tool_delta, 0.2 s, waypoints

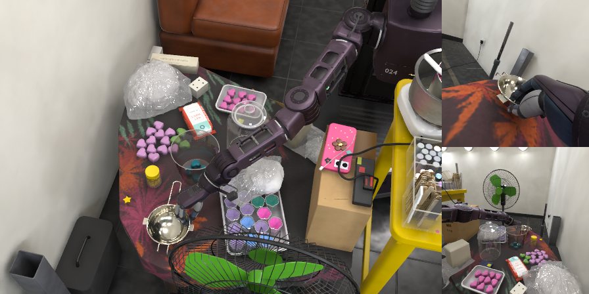R -89 1293 645, -13 93 -35, -93 -24 -28, 0, tips 12 34 105, 20 48 105, 5 45 106, -8 35 49, -18 34 45. Camera 1719, 0 82 57, 100 0 0

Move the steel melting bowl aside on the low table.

R499495497504492483500t500509497i500497499m500495497r500500500l500501499
